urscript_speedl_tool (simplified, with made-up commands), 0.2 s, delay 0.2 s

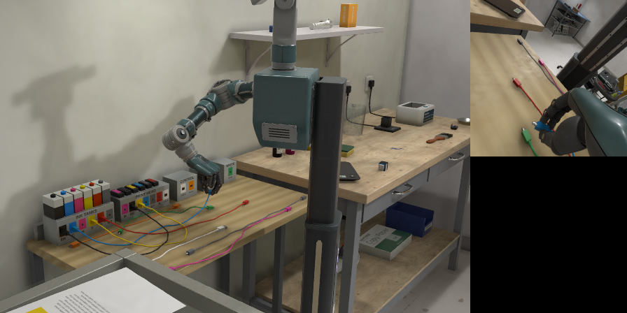R -75 669 1795, 6 100 8, 97 -4 -24, 5, tips 15 37 124, 23 57 125, 6 57 125, -9 41 57, -21 40 51. Base. Camera 746, 1 29 96, 100 -2 0

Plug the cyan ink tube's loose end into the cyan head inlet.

speedl(in_tool([-0.200, -0.132, -0.050, 0.08, 0.01, -0.87]), a=5)
rq_move(255)
set_thumb([0.000, 0.000, 0.000])
set_index([0.000, 0.000, 0.000])
set_middle([0.000, 0.000, 0.000])
set_ring([-0.001, 0.005, -0.001])
set_little([-0.002, 0.005, 0.001])
set_base([0.000, 0.000, 0.00])
